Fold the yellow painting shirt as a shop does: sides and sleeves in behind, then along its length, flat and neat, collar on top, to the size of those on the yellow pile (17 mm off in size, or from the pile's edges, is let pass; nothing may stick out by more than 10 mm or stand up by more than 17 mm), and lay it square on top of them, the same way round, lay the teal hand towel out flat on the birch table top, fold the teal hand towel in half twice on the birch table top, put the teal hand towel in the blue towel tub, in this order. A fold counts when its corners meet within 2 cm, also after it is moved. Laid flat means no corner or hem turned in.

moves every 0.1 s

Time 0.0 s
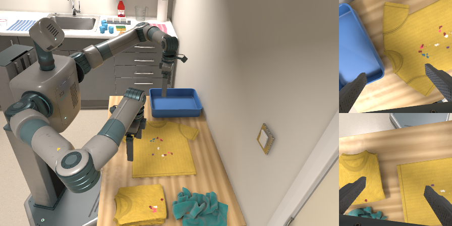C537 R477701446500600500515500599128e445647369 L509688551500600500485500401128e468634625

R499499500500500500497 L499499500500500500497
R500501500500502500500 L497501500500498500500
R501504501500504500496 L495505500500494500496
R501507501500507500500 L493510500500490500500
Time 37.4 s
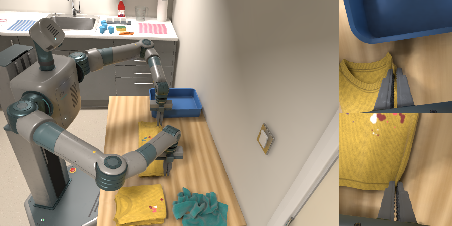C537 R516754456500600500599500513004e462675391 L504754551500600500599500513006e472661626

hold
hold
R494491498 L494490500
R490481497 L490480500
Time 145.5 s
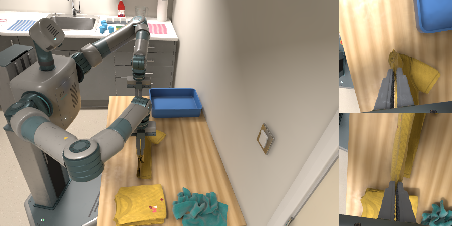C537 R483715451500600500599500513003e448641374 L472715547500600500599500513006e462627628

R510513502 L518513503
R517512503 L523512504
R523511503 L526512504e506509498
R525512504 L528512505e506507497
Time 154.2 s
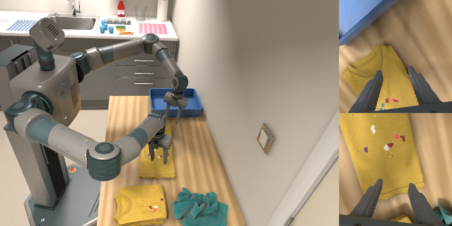C537 R504736462511599503592491463056e459654385 L521736540489599496592508462056e480646611

R475498513504519496503 L498498485497519503500
R477498514503519496500 L498498484497519503500e510503482
R479499515503520497500 L498499484497519504500
R482499517503519497500e505499508 L499499484497519504500
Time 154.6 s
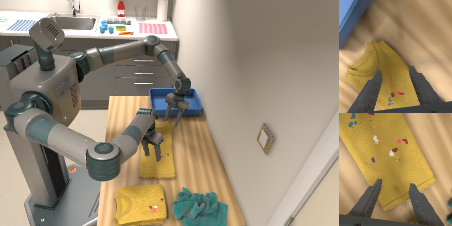C537 R497736467516599504581489442059e459654385 L520736535484599496581511442059e483647606

R485499517503519497500e506499510 L498499483497519504500
R488499518503519496500e508499514 L498498483497520503500
R490499519503520496500 L498498482497520503500
R492500521503519497500 L498500480497519503500
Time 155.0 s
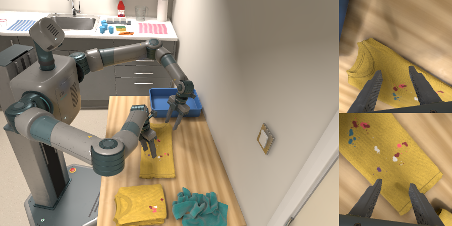C537 R493736474522598503564488424059e461653389 L520736529479598497564511424059e486649600

R493501524504518498500 L498501478497518502500
R494502527504517499500 L498503474497517501500
R494504530504517500500 L497504471496517500500
R493506532504518500500 L495506469496517500500
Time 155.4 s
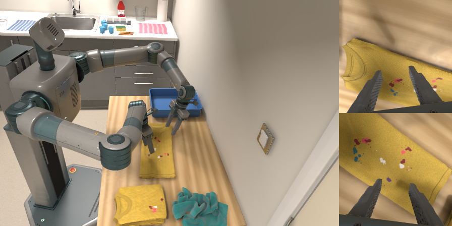C537 R492737483523597502547491412059e466655398 L519737520476597497546509412059e489652592

R493508534504518500500 L496506468496517500500
R493508533504517499500 L495508468496517500500
R494509532504517499500e511511533 L495509468496517500500
R494510528504517499500 L496510471496518500500
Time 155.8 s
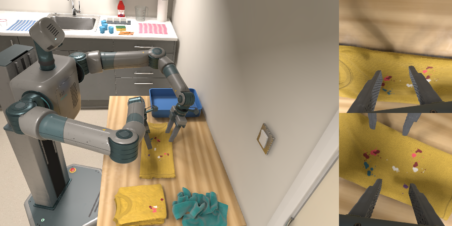C537 R490741495524597502527495404059e470660409 L518740509475597498527505404059e492655583

R495510524504517499500 L496510475496518500500
R496510518504517499500 L496510482496517500500
R497510513504517499500 L497510487496516500500
R497510507 L497510493497511500500
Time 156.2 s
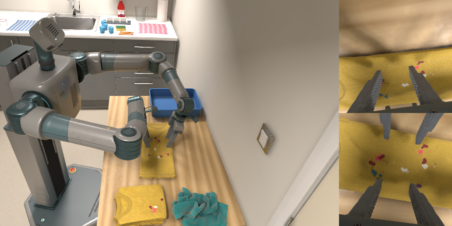C537 R489744501526597501507499400059e473664417 L516744503474597499507500400059e493659576

R499510503501506500500 L498510497499506500500e502507491
R499511500 L499510499e501504494
R499511500 L500511499
R499512500 L499512500
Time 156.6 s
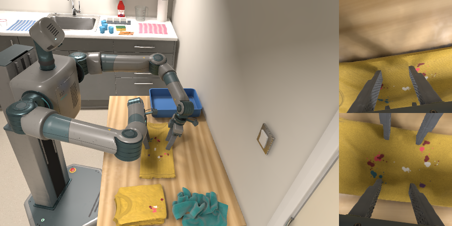C537 R489748501525597500504500400059e473667418 L517748502474597499504500400059e493661575

R499513500 L499513500
R499513500 L499513500
R499512499 L499513500
R499508499
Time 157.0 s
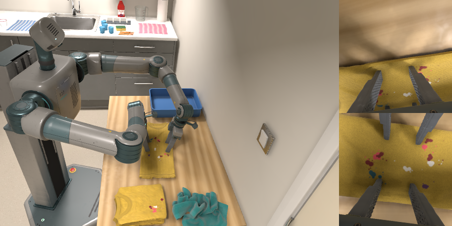C537 R489753501525597500504499400059e473670418 L517753502474597499504500400059e494664574

L499504499
hold
R499502500
R499502500500500500500
hold
R499502499500500500495 L498502500500500500496
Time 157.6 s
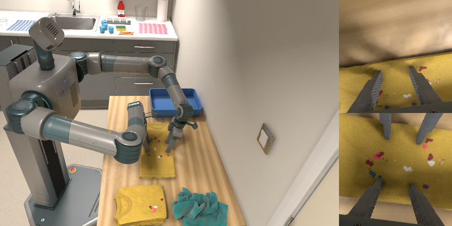C537 R489753502526597501504500400059e473671418 L517753502475597499504500400059e494664574

hold
hold
hold
R499502499500500500494 L498501500500500500494
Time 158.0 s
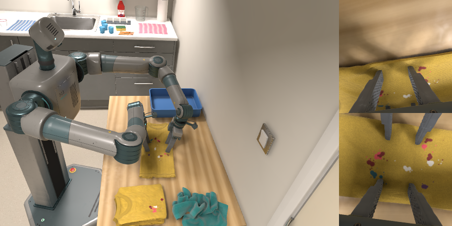C537 R489753501526597501504500400049e473671418 L517753502475597499504500400049e494664574

hold
hold
hold
R499502500500500500495 L499502500500500501495
hold
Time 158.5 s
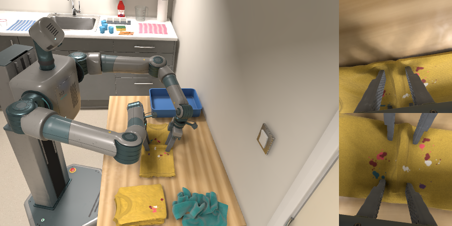C537 R489753501526597501504500400044e473671418 L517753502475597499504500400044e494664574

hold
hold
hold
R499502499500500500495 L499502500500500500495
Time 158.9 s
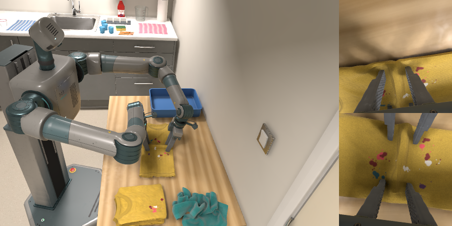C537 R489753502526597501504500400039e473671418 L517753502474597499504500400040e494664574

hold
hold
hold
R499502499499500500494 L498502500500500500494
hold
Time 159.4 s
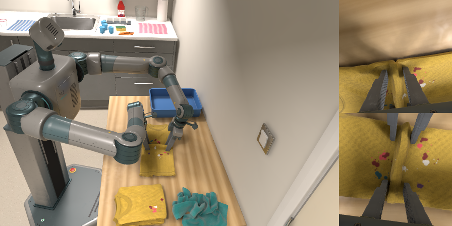C537 R489753501526596501504500400034e473671418 L517753502474597499504500400034e494664574

hold
hold
R499502500500500501495 L499502500500500500495
hold
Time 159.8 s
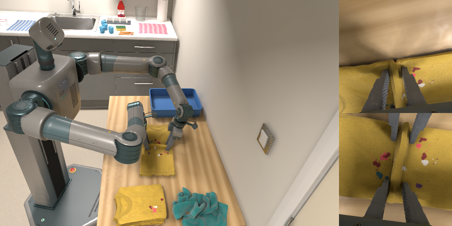C537 R489753501526597501504500400029e473671418 L517753502474597499504500400029e494664574

hold
hold
R499502499500500500495 L498502501500500500495
hold
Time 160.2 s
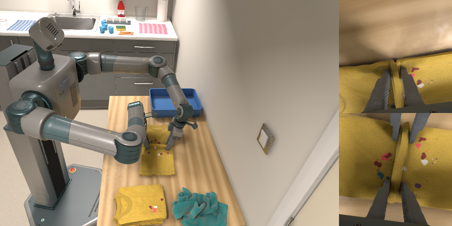C537 R489753502526597501504500400025e473671418 L517753502475597499504500400025e494664574

R498502499500500500494 L498502501500500500494
hold
R499502499500500500495 L499502500500500500495
hold
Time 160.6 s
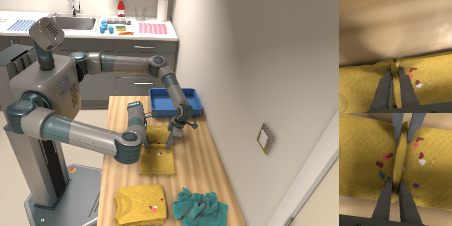C537 R489753501526597501504500400015e473671418 L517753502475597499504500400015e494664574

R499502500500500500494 L499502500500500500494
hold
R499502499500500500495 L499502500501500501495
R499502499500500500495 L499501500501500501495
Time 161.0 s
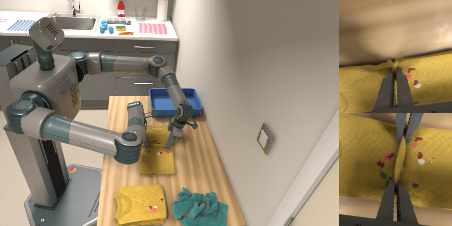C537 R489753502526597501504500400006e473671418 L517753502475597499504500400006e494664574

hold
L498502501500500500500
hold
hold
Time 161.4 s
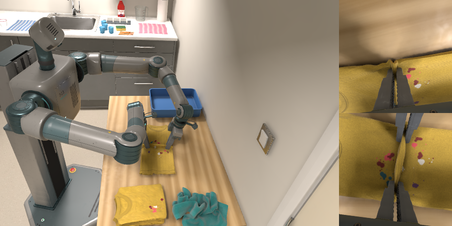C537 R489753502526597501504500400006e473671418 L517753502474597499504500400006e494664574

hold
hold
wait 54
R498492501 L499492502
R498483503e502487504 L499482504
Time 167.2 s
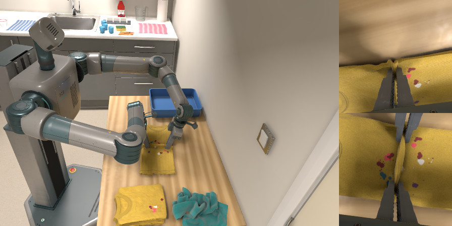C537 R489752502526597501504500400006e473671418 L517752502474597499504500400006e494664574

R498474506 L499474506e499486507
R498471508 L498470508
R498470510 L498469510
R497473510 L498472511
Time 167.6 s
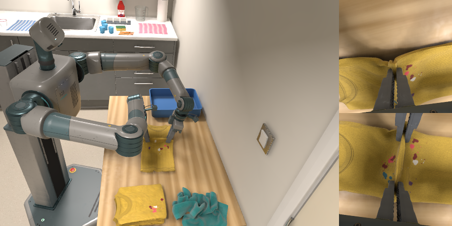C537 R489743505526597501504500400006e474664420 L516742505474597499504500400006e493658578

R498473512 L498473512
R498472513 L499473513
R498473515 L498473515
R497473517 L498473517
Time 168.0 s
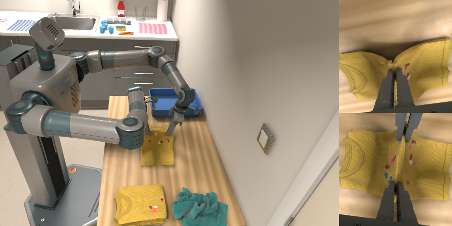C537 R489734509526597501504500400006e474658424 L516734510474597499504500400006e492653583

R498474520 L497474521
R497474524 L498474523
R497475525 L497475526
R497475526 L497474526e491485520
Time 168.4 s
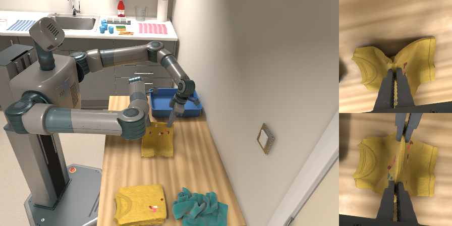C537 R488725518526597501504500400006e475653432 L516725519474597499504500400006e489649590

R497476525 L497475525
R498475523 L497475523
R497476521 L497476521
R497477520 L498477520
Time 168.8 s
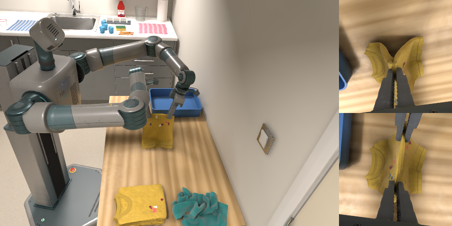C537 R488717526526597501504500400006e475648440 L516717527474597499504500400006e486644597

R498478519 L498478519
R498479519 L498478518
R498479517 L498479517
R497479515 L497479515
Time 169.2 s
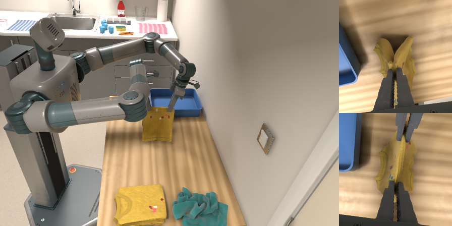C537 R488710533526597501504500400006e474644447 L515709533474597499504500400006e483641603

R498479511 L498479512
R498479508 L498479508
R498479504 L499480504
R499480500 L499480501e498488497
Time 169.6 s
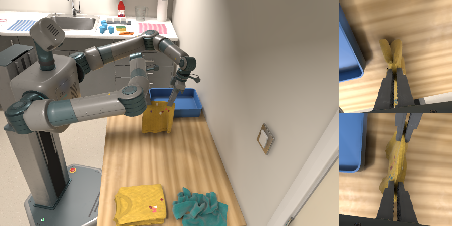C537 R488703536526597501504500400006e473640450 L515703537474597499504500400006e482638605

R499480497 L499479498e499489495
R498480495 L498479495
R498480493 L498480493
R499481492 L498481492
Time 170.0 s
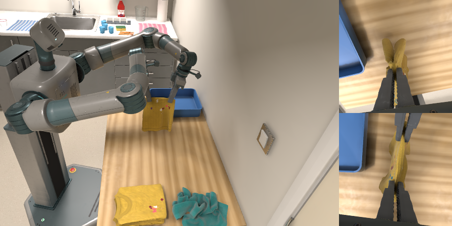C537 R488696534526597501504500400006e472636449 L515696535474597499504500400006e481634604

R499486494 L499487493
hold
L499497498
R499499499
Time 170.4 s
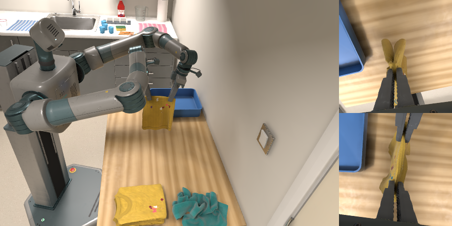C537 R488694533526597501504500400006e472634448 L515694534474597499504500400006e481633602

hold
hold
hold
R498499499
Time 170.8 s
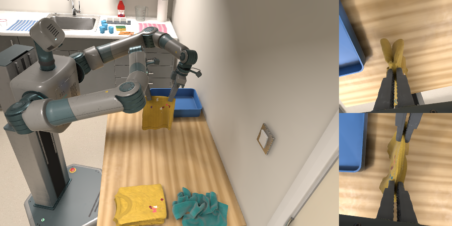C537 R488694533526597501504500400006e472634448 L515693534474597499504500400006e481633602

R498499499
hold
hold
hold
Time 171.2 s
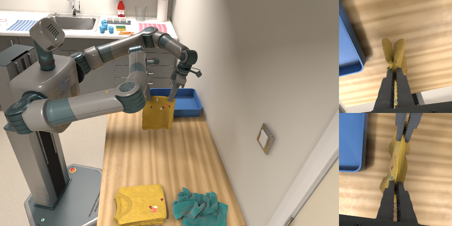C537 R487694533526597501504500400006e472634448 L515694534474597499504500400006e481633602

hold
hold
R498498497500499500500 L498499498
R497497489500496500500 L497497493500496500500
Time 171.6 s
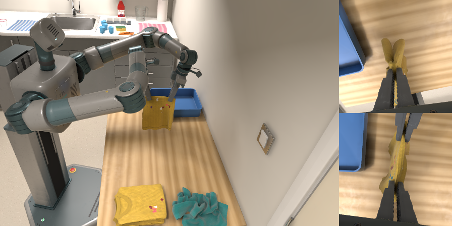C537 R487693533526597501504500400006e472634448 L515694534474597499504500400006e481633602

R495495479500493500500 L495495486500493500500
R494494471500491500500 L494494481500491500500
R493494468500490500500 L493493478500490499500
R493494468500490500500 L492494477500490499500
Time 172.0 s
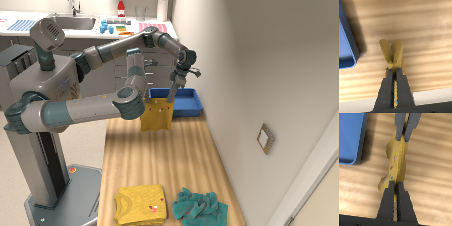C537 R486692523526596504515500401006e472634438 L513692528475597496515500401006e482632600

R493494468500489501500 L492494478500489500500e502493490
R493494468499489501500 L491494477500489500500
R494495467499489501500 L491494476500489500500
R493495466499490500500 L490495475500490500500
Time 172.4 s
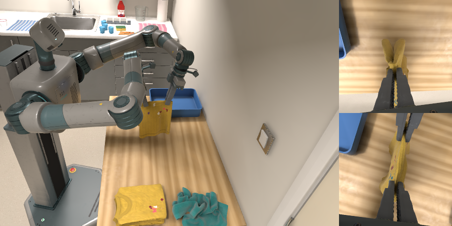C537 R484690513525597507528500404006e471635426 L510690520475597493527500404006e482629597

R493496465500490500500 L490495475500490500500
R493496464500490500500 L489495475500490500500
R493496464500490501500 L489495474499489500500
R493496464500490500500 L488496473499489500500
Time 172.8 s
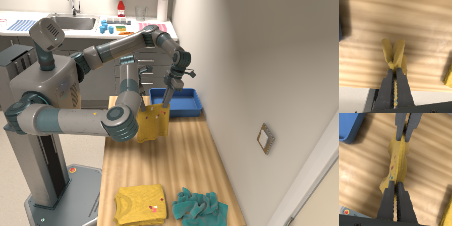C537 R481689500524597510539500408006e468636412 L507689511476597490539500408006e483627593

R493496464499489500500 L488496473500489500500e502493486
R493497463499488500500 L487497473500488500500e502491485
R493497461500487500500 L487497471500487500500
R493498459500486501500 L486497470500486500500
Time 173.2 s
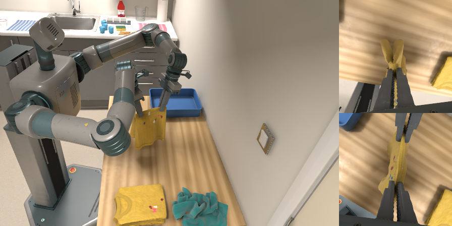C537 R479688488522597513552500415006e463639398 L503688502478597487552500415006e483624589

R493498458500485501500 L485497469500486500500
R493497458500485500500 L484497467500486500500
R492498457500486500500 L482498467499485500500
R492498456499486500500e472512455 L481498466499485500500e499488480
